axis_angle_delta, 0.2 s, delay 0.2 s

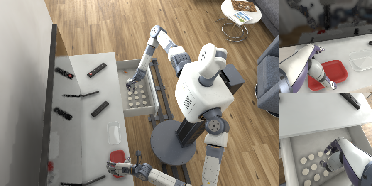R 330 -387 196, -6 33 -94, 57 -76 -30, 16, tips 15 25 124, 15 68 125, 6 44 74, -10 40 66, -22 39 60. L 580 160 311, 9 -58 -81, -99 4 -14, 96, tips 15 19 119, 21 -112 122, 4 -113 121, -12 -114 118, -28 -111 98. Base. Camera 614 446 1568, -21 -49 -85, -95 31 6

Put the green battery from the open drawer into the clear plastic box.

right position: -6.0 -9.5 -4.7; rotation: -0.47 0.54 -0.70 24.9; gripper: 1.8; thumb: 0.0 -0.1 0.0; index: 0.0 0.1 0.0; middle: 0.0 0.0 0.1; ring: 0.0 0.0 0.1; little: 0.1 0.0 0.0
left position: 0.0 0.0 0.0; thumb: 0.0 0.0 0.0; index: 0.0 -0.3 -0.2; middle: 0.0 0.0 0.0; ring: 0.0 0.0 0.0; little: -0.1 -0.1 0.0
base: 0.0 0.0 0.0
